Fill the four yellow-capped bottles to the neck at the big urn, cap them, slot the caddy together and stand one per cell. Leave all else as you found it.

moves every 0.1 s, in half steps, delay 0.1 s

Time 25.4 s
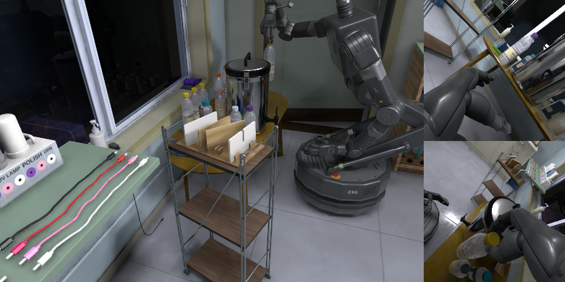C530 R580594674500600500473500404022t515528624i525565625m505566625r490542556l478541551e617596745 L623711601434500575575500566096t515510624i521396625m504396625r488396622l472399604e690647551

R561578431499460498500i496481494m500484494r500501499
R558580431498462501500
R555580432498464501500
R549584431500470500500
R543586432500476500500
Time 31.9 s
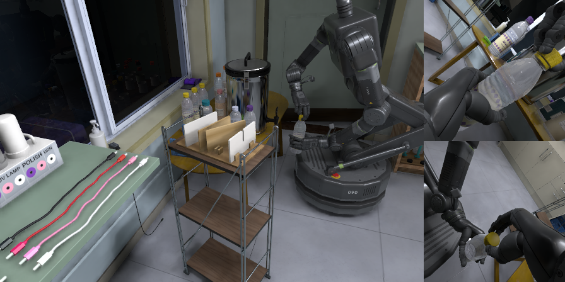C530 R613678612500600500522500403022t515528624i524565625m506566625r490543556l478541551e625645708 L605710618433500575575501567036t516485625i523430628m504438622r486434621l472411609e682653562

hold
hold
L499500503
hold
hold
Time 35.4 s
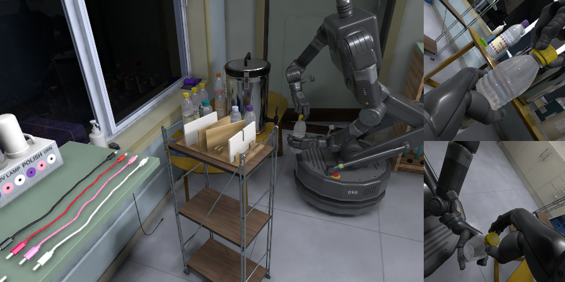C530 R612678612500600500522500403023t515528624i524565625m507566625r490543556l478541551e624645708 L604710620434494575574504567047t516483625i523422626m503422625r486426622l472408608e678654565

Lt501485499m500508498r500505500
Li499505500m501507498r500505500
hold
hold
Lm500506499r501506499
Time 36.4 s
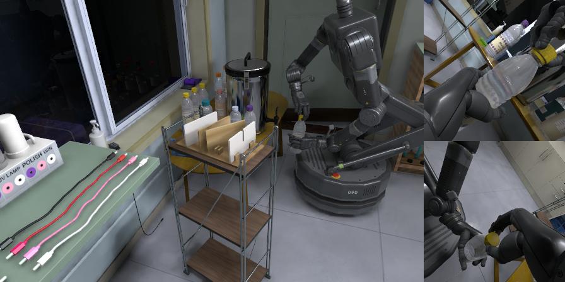C530 R612678612500600500522500403023t514528624i524565625m507566625r490543556l478541551e624645708 L604710620434494574574504567032t516479626i523425627m504440621r487440620l472407608e679654565

Lm501505498r501506498
Li500501500m501505498l500501500
Lm501506498
Lt501491499m500506497
Lm500506497
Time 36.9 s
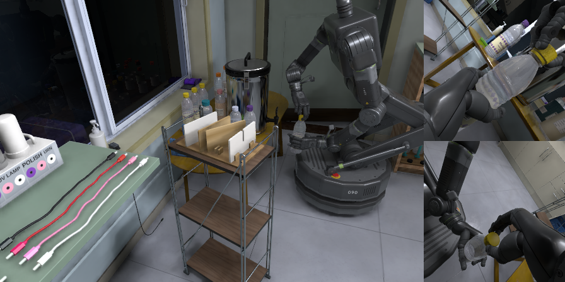C530 R612678612500600500522500403023t514528624i524565625m507566625r490543556l478541551e624645708 L604710620434494574574504567030t516480626i523425627m505447619r487443619l472408608e679654565

Lm500507496
Rt506532487i497482493m498483492 Li500502500m500507496
Ll500501500
Lr500503499
Lm501507496
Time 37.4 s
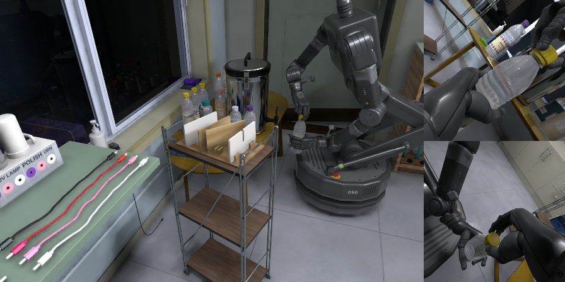C530 R613678612500600500523500403022t514528624i523565625m505565625r490543556l478541551e624645708 L604710620434494574574504567029t516481626i523426627m504449618r488444619l472409608e678654565

hold
L504500498500500496500
L507500496500500491500
L511500494498500488500
L511500494498500488500
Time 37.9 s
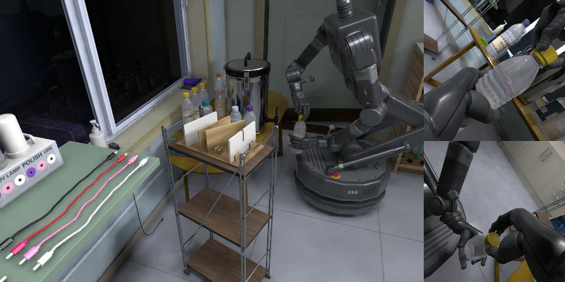C530 R613679612500600500523500403022t514528624i523565625m505565625r490543556l478541551e624645708 L605710619434496575575502567029t516481626i523426627m504449618r487444619l472409608e680654564

hold
hold
hold
R501498502500490500500 L501500502502516499500
R501498502500476500500 L505500504502530499500
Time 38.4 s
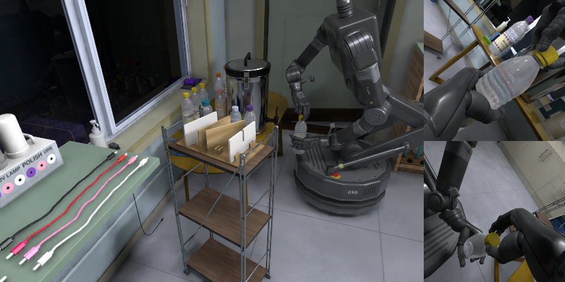C530 R613678612500600500523500403022t514528624i523565625m505565625r490543556l478541551e624645708 L606710619433500575575500567029t515482626i523426627m504449618r487444619l472409608e683653562

R500498500500462500500 L505498504502540499500
R500498500500452500500 L506498503502542499500
R500498500500442500500t499532488m501486494 L505498502502542499500
R503498501500432500500 L505498502501542497500
R503498501500426500500t490531488i499480493m501489495 L505500502501542497500t501492499i500501500
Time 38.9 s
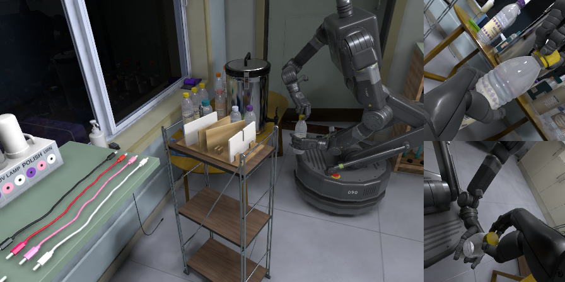C530 R613678612500600500552500414021t526528624i522566625m505562624r490543556l478541551e617641705 L608710620457500590590500543028t515481626i523427627m504450618r487444619l472409608e677653550

R504498503500422500500t486530488i499479492 L507500501502544499500l500501500
R502498504502420499500t483529488i499479493 L506498499502544499500
R502498504502420499500t479529488m501492496 L508498498501544497500i500502500l500502501
R501496502502428499500t477529487 L508498498501544497500
R501498502500440500500t485531487i497482494m501488495 L508498498502544499500
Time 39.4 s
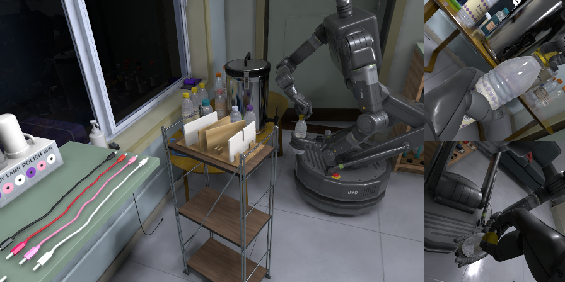C530 R613678612500600499592499461021t524528624i524565625m505563624r490543556l478541551e605635693 L611710621488500599599500512027t516480625i523427627m504451617r487445619l472409608e665652538

R502498499500462500500t499531488i498486495m501483493 L507498501502544499500
R502498499t509531489i498490496m500481492 L507500501500544500500
Rt512531489 L507500501497542499500
L507498501497542499500
Rt510532488m498482493 L509498500499542498500
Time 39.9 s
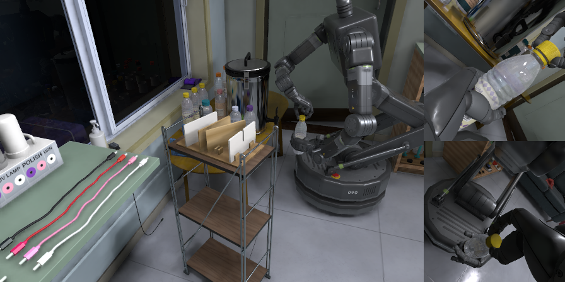C530 R613678612501600500599499489021t507527623i524560624m508567625r490543556l478541551e602632686 L614710621523499597597500477026t516480625i523428627m504451617r487445619l471410608e649651532

L506498499499540498500
L504500500497526499500
Rt507530489m499485494 L502500499497512499500
Rt507533487i498488495m499483493 L503498501
hold
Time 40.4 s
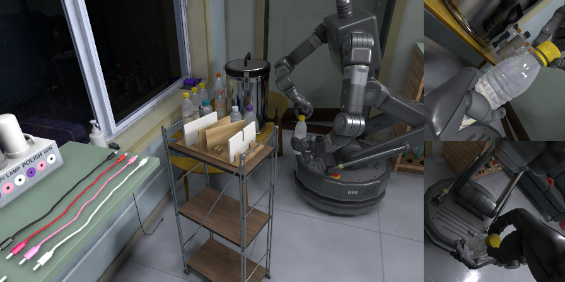C530 R612678612501600500599499488022t511527624i524561625m507566625r490543556l478541551e602632686 L616710620546499589589500454026t516481625i523428627m504451617r487445619l471410608e638650531

Rt506530489i498489496m498485494
Rt503516496i498494498m499492497
Rt499500500i499500500m501500500
R501498502501518502500t500499500i500501500m501501500 L499498503499494498500
R501498502501550502500t500499500i500502500m500502500 L497498504499478498500
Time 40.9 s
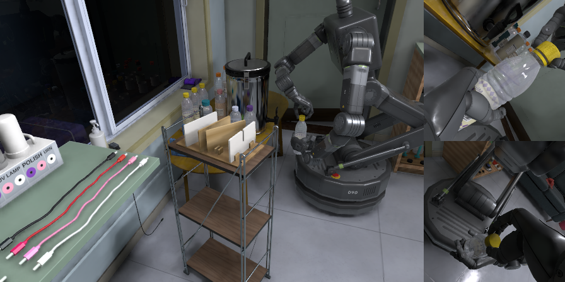C530 R613678612501600500599499488024t512525624i524562625m507566625r490543556l478541551e602632686 L617710620546499589589500454026t517481625i523428627m504451617r487445619l471410608e638649531

R501500502500582500500t500500499i500502500m500502500 L496498505500466500500
R503500501500604500500t501499500i500503500m500503500 L495500503497460499500
R503498501500616500500t502496500i500508500m500505500r500499504l500499503 L494498501499460498500
R501498502500622500500t502497500m499503500r500499503 L496498500499460498500
R501498502500622500500t502499500r500498506l501498506 L495498503500460500500
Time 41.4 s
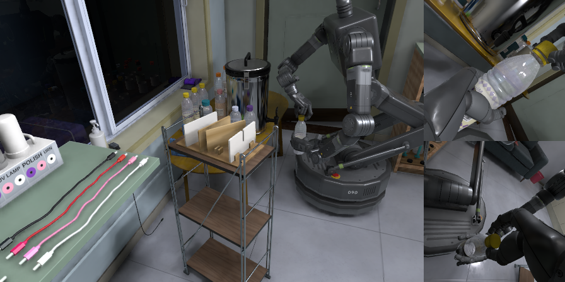C530 R613678612500600501571500430032t512522624i524567625m507571625r490542557l478541551e611638700 L614710621522499597597499478026t517480625i523428627m504451617r487445619l471410608e649651531

R501498502498622501500r500499504l500499503e603550540 L494500501498460501500
R502498499499622503500t501501500 L494498501500460500500
R502498499501624502500r500500502l500500502 L496498500500460500500
R502498499501624502500r500500502 L496498500500460500500
R500498500501624502500r500500502 L495498498500460500500
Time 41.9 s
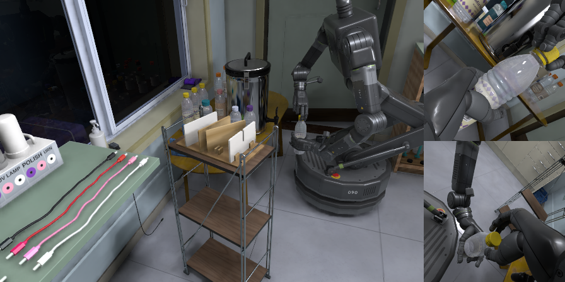C530 R613678612501600500487500401036t514521624i524572625m506572625r490541562l478539556e636650708 L611710621493500600600499507026t517480625i523427627m504451617r487445619l471410609e664652537

R500498500501616502500r500500502l501500502 L494498497500460500500
R500498500501604502500 L494500497500460500500
R501500502503574501500 L495500498500460500500
R501500502503540501500r500500501 L495498498500458500500
L495498498500458500500
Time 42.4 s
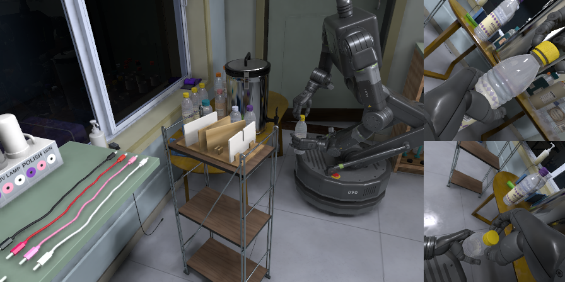C530 R613678612501600499410500456036t515521624i524572625m506572625r490541565l479539559e663659691 L608710620457500590590499543026t517480625i523428627m504451617r487445619l471410609e677653549

L494500497499460498500
L495500498499468498500
hold
L499500498500494500500
L499498498
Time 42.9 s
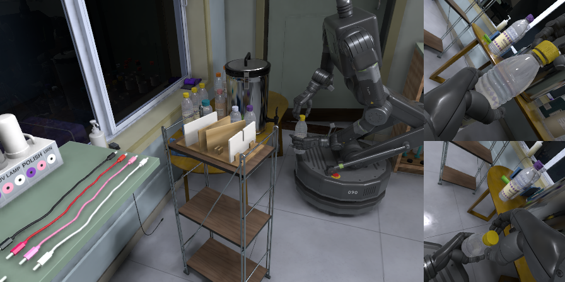C530 R613678612500600500408500462036t515521624i524572625m506572625r490541566l479539559e665660689 L607710619434501575575499566026t517480625i523427627m504451617r487445619l471410609e683652562

hold
hold
hold
L497498504499500503500
L497500506498502505500
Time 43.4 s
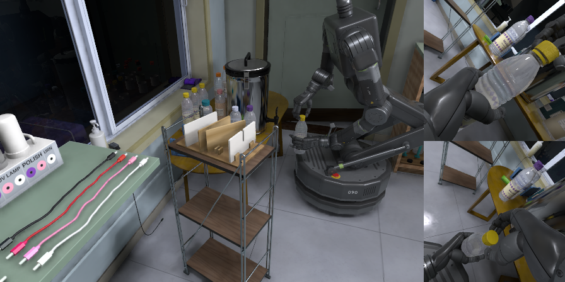C530 R613678612500600500408500462036t515521624i524572625m506572625r490541566l479539559e665660689 L606710619433501575575499567026t517480625i523427627m504451617r487445619l471410609e683652562

L497500506
hold
hold
hold
Rt500505500i499496500m500495500
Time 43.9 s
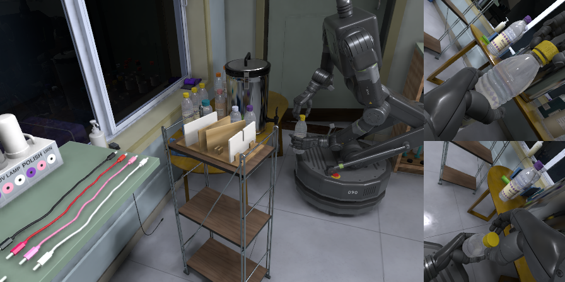C530 R613678612500600500408500462036t515521624i524572625m506572625r490541566l479539559e665660689 L606710619434499575575502566026t517480625i523427627m504451617r487445619l471410609e682653563

Rt500511500i499490500m500489500
Rt500501500i500500501m500499500
Rt501506499i500499500m500498499r500500499l500500499
Rt502514496i499496498m500496497r500500497l500500497
Rt502518495i499492498m500492497
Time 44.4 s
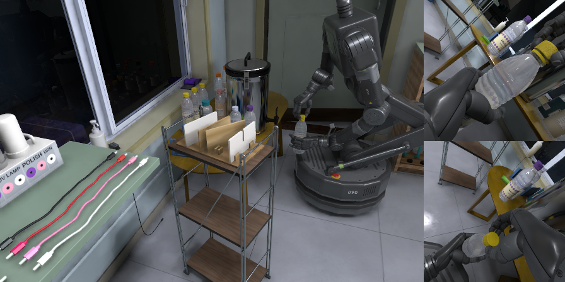C530 R613678612500600500408500462028t515526624i524569626m506568625r490541566l479539559e665660689 L606710619434499575575501566026t517480625i523427627m504451617r487445619l471410609e682653563

R500498500500482500500r500500497l501500497 L501498502498508501500r500503499
R500498500500452500500t501516495i499491498m499491497r500500497l501501498 L502498504498522501500
R498498501500420500500l501501498e418482575 L505500504498534501500r501504498
R497500499499394498500r500500497l500500498 L506500506500538500500
R500498500499380498500l500500498 L506500506500540500500
